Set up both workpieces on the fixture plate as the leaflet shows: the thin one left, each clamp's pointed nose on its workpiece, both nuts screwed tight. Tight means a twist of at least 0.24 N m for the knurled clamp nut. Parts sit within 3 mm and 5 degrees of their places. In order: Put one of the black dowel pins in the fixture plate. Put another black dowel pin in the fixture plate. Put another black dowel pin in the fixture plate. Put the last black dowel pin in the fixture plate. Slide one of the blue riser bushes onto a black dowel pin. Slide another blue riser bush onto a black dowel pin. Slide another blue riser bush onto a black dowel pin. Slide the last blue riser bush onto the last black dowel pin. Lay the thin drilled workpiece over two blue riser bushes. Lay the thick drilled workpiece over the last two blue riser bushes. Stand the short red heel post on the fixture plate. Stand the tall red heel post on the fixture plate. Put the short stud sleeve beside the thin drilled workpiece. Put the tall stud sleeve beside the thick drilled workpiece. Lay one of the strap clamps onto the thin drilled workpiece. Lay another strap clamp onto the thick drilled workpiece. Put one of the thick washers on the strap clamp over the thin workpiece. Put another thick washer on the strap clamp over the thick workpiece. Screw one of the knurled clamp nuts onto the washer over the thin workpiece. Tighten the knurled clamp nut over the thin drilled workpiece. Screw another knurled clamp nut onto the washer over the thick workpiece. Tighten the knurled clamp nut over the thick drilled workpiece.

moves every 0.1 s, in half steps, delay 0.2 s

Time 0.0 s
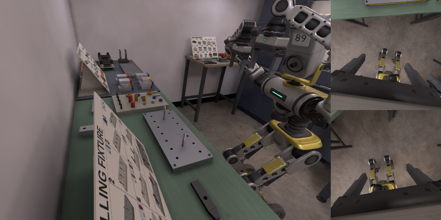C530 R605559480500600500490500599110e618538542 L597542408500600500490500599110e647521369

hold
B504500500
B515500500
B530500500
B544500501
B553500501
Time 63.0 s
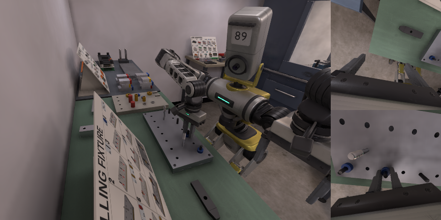C530 R532611390500600500432500574023e503545455 L571576312500600500453500588110e636554316

hold
hold
R500486500
R500460500
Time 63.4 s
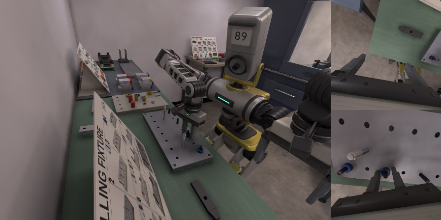C530 R532611390500600500432500574032e503545455 L571576311500600500453500588110e636554316

R500432500e515472510
R500410500e522464511
R489412517500508500500e514466526
R472434545500520500500e501474554
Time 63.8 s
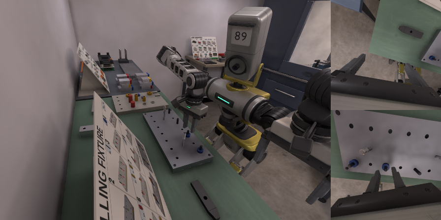C530 R532600390500600500432500574032e505542456 L571576311500600500453500588110e636554316

R456458566500530500500
R448480577500534500500
R447494580502536499506
R448498582502538499500e492506588
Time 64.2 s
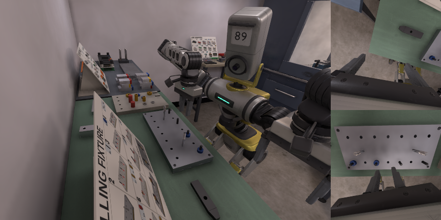C530 R525587400500600499446500584032e506536467 L571576311500600500453500588110e636554316

R448500582500536500500e499506589
R447500580501536502500
R447500580503536501500
R447500580502536499500
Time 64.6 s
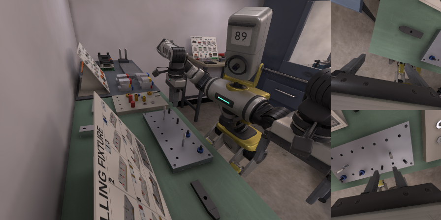C530 R513587418500600499471501596038e503538487 L571576312500600500453500588110e636554316

R446500581500536500500e512524578
R448500582501536502500
R448500582501536502500
R447500580502536499500
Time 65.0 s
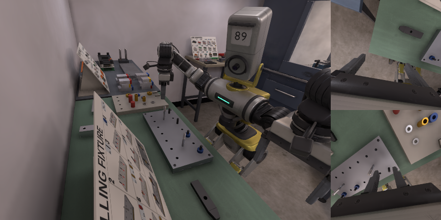C530 R501587436500600499499501600038e504543505 L571576312500600500453500588110e636554316

R447500580502536499500
R447500580501536502500e520528551
R447500580501536502500e523526547
R447498580500538500500e519528540
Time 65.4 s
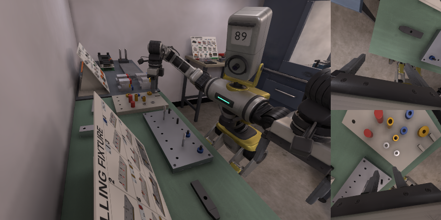C530 R489587454500600500526500597038e507551519 L571576311500600500453500588110e636554316

R448508577500536500500e516532535
R451524574503532501500e514534531
R461540559503526501500e511534526
R475550538500518500500
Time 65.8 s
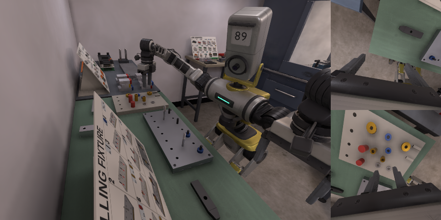C530 R478588471500600499552500586038e512557529 L571577312500600500453500588110e636554316

R487546518
R496534505501502502500
R500518500
R500506500
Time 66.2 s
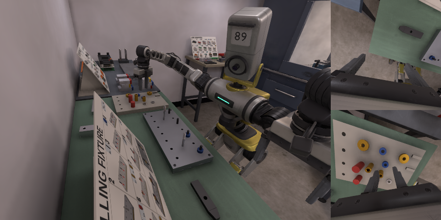C530 R473598479500600500561500579038e514564534 L571576312500600500453500588110e636554316

hold
hold
R500518500
R500536500500500500494
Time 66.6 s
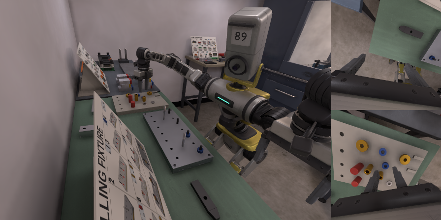C530 R473600478500600500561500579038e514566534 L571576311500600500453500588110e636554316

R500544500
R499542498
R499534498
R500520500
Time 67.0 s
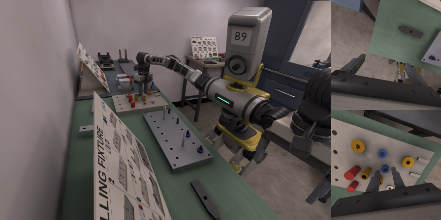C530 R473607478500600500561500579032e514568535 L571576312500600500453500588110e636554316

R501510502
R500506500
hold
hold
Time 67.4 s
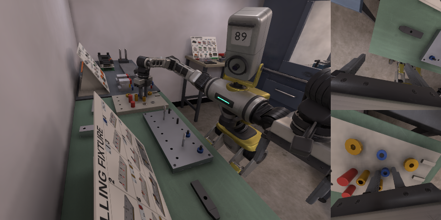C530 R473611478500600500561500579032e515570536 L571576311500600500453500588110e636554316

R500498500500500500477
hold
R500500500
hold
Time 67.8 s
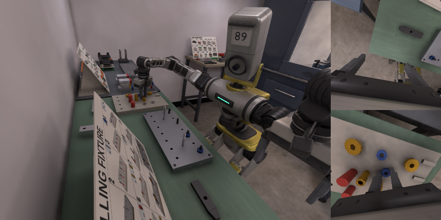C530 R473611478500600500561500579023e515570536 L571576311500600500453500588110e636554316

R500496500
R502474499
R503446496
R508420489502498499500e493460483
R517406477502496499500
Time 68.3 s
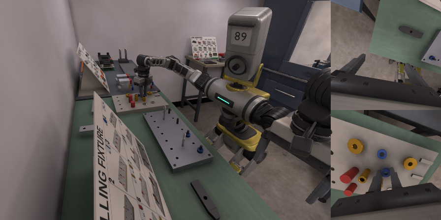C530 R473607478500600500561500579023e515569536 L571576312500600500453500588110e636554316

R532412458500494500500
R543430441500492500500
R552454427499490498500
R560476416499488498500e487454459
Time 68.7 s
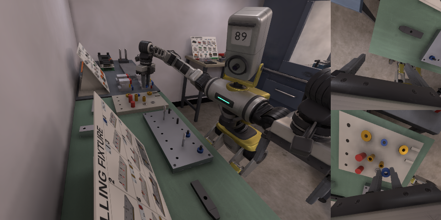C530 R478589471500600500558500581023e513560531 L571576312500600500453500588110e636554316

R562492413500486500500e487454455
R564498412500486500500e487458450
R564502412499486498500e486460444
R564502412499488498500e488460439
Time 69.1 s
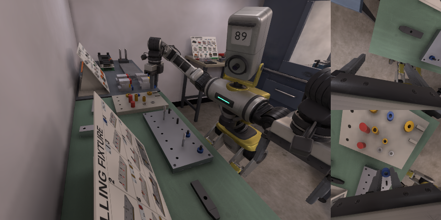C530 R491584453499600501550500587023e510550521 L571576311500600500453500588110e636554316

R564502412497488499500e490460430
R564502412497486499500e493462427
R562504413497486499500e496466420
R561510414499488498500e499470417
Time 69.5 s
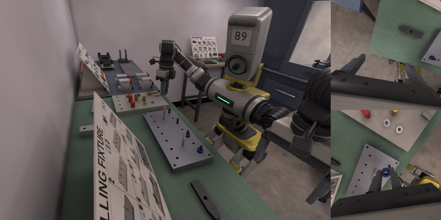C530 R506584434500600501541499591023e507540507 L571576311500600500453500588110e636554316

R555530424499488498500
R546552437498490501500
R529564460498494501500
R514562479
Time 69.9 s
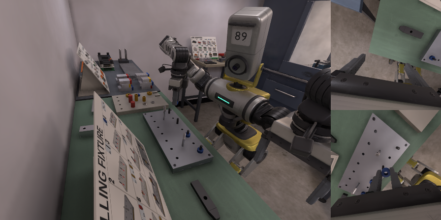C530 R519588417500600501532499595023e507534489 L571576311500600500453500588110e636554316

R504546491
R501528497
R500514500
R498506501
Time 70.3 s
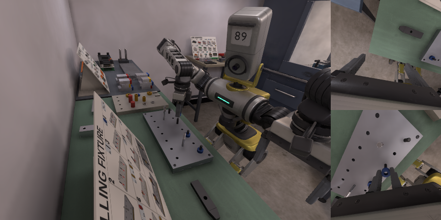C530 R522600412500600501531500595023e504536482 L571576311500600500453500588110e636554316

hold
hold
hold
R499506498e502496499
R499514498e501498497
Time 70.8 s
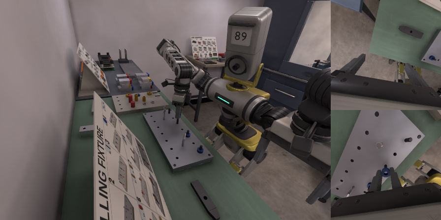C530 R522601413500600500531500595023e504537482 L571576311500600500453500588110e636554316

R502518499
R500520500
R500526500
R500534500
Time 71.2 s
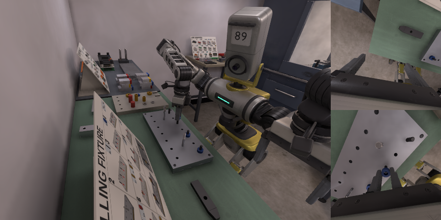C530 R522604412500600500531500595023e504537481 L571576311500600500453500588110e636554316

R500528500
R500518500
hold
hold
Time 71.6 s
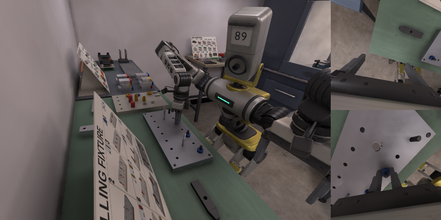C530 R522610412500600500531500595023e502539480 L571576311500600500453500588110e636554316

hold
R500500500500500500514
R500500500500500500509
hold
hold
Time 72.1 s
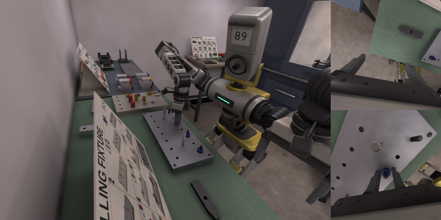C530 R522611412500600500531500595036e502539479 L571576311500600500453500588110e636554316

R500486500
R500460500
R500432500e516476514
R500410500e524470515
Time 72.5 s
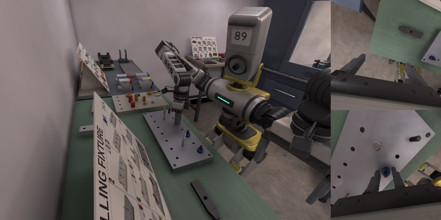C530 R522609412500600500531500595032e502539480 L571576311500600500453500588110e636554316

R486412516e519480531
R464434547e508498557
R444460570e498516578
R437482581e498528585
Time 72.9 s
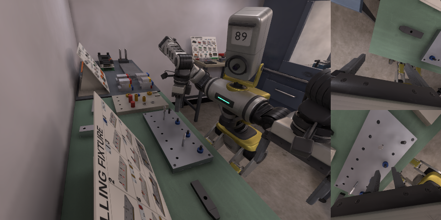C530 R520591415500600500531500595032e506534484 L571577311500600500453500588110e636554316

R436496584500498500506e499534584
R436500584e502538580
R434500585e505542574
R434502585e511542567
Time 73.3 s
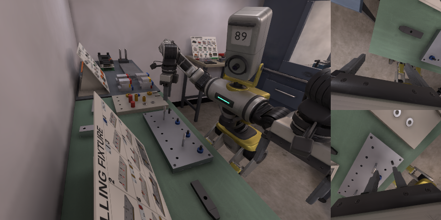C530 R506587433500600499530501595038e506540502 L571576311500600500453500588110e636554316

R434502585
R434500585
R432502586
R432502586
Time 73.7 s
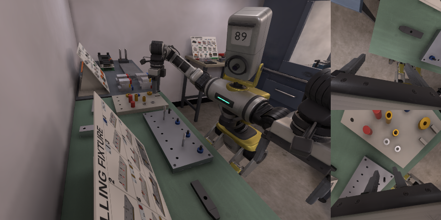C530 R491587451500600499530501595038e507549518 L571576311500600500453500588110e636554316

R434502585e515526533
R434502585e514520526
R435510582
R438524576
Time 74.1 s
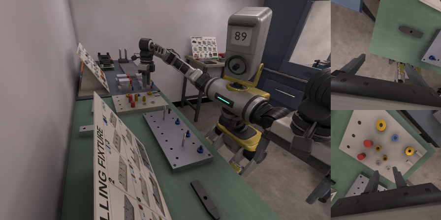C530 R477587470501600499530501595038e510557527 L571576311500600500453500588110e636554316

R450540560
R469552539
R483548520
R494534506
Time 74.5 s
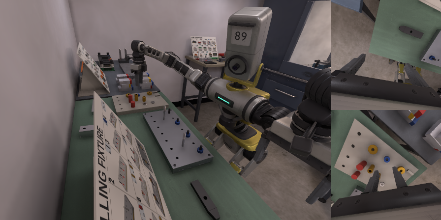C530 R465593485501600499530500595038e512563532 L571576312500600500453500588110e636554316

R497518499
R500508500
hold
hold
